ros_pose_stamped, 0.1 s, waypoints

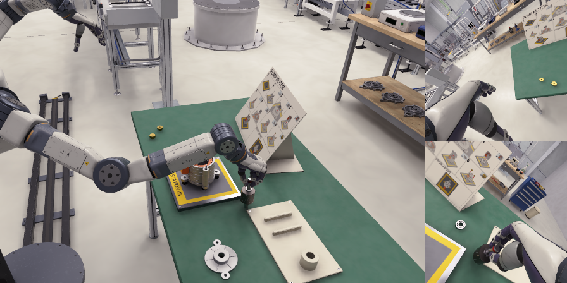R 583 -708 976, 0 -1 -100, 90 -43 1, 4, tips 15 36 124, 24 57 126, 5 53 124, -10 40 60, -21 39 54. L 496 86 1226, 0 0 -100, -100 0 0, 96, tips 15 12 123, 21 -106 124, 4 -106 125, -13 -107 122, -28 -104 102. Camera -127 -1220 1714, 60 58 -56, 71 -70 4
right_pose: {position: {x: 0.5834, y: -0.7078, z: 0.9757}, orientation: {x: 0.847, y: 0.532, z: -0.001, w: 0.004}}
right_gripper: {position: 0.0041}
right_thumb: {thumb_x: 0.0148, thumb_y: 0.0358, thumb_z: 0.1240}
right_index: {index_x: 0.0243, index_y: 0.0571, index_z: 0.1262}
right_middle: {middle_x: 0.0053, middle_y: 0.0527, middle_z: 0.1244}
right_ring: {ring_x: -0.0097, ring_y: 0.0398, ring_z: 0.0601}
right_little: {little_x: -0.0207, little_y: 0.0392, little_z: 0.0543}
left_pose: {position: {x: 0.4956, y: 0.0855, z: 1.2256}, orientation: {x: 0.708, y: -0.707, z: 0.000, w: 0.001}}
left_gripper: {position: 0.0960}
left_thumb: {thumb_x: 0.0151, thumb_y: 0.0120, thumb_z: 0.1231}
left_index: {index_x: 0.0211, index_y: -0.1057, index_z: 0.1242}
left_middle: {middle_x: 0.0040, middle_y: -0.1062, middle_z: 0.1253}
left_ring: {ring_x: -0.0125, ring_y: -0.1069, ring_z: 0.1215}
left_little: {little_x: -0.0281, little_y: -0.1044, little_z: 0.1022}

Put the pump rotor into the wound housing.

right_pose: {position: {x: 0.5833, y: -0.7078, z: 0.9807}, orientation: {x: 0.846, y: 0.533, z: 0.004, w: 0.001}}
right_gripper: {position: 0.0000}
right_thumb: {thumb_x: 0.0168, thumb_y: 0.0518, thumb_z: 0.1190}
right_index: {index_x: 0.0214, index_y: 0.0461, index_z: 0.1221}
right_middle: {middle_x: 0.0063, middle_y: 0.0490, middle_z: 0.1230}
right_ring: {ring_x: -0.0097, ring_y: 0.0408, ring_z: 0.0571}
right_little: {little_x: -0.0207, little_y: 0.0402, little_z: 0.0523}
left_pose: {position: {x: 0.4956, y: 0.0852, z: 1.2256}, orientation: {x: 0.708, y: -0.707, z: 0.000, w: 0.001}}
